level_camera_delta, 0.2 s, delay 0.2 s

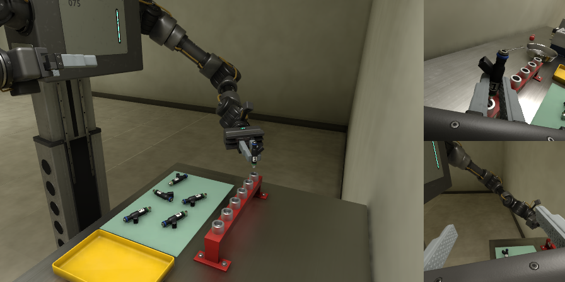R -277 74 587, 49 7 87, 85 -23 -47, 110. L 116 314 711, 19 19 -96, -98 5 -18, 14. Camera 438, 1 36 93, 100 -2 0

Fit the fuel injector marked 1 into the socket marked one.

R500500500500500500500 L502506499495493505486
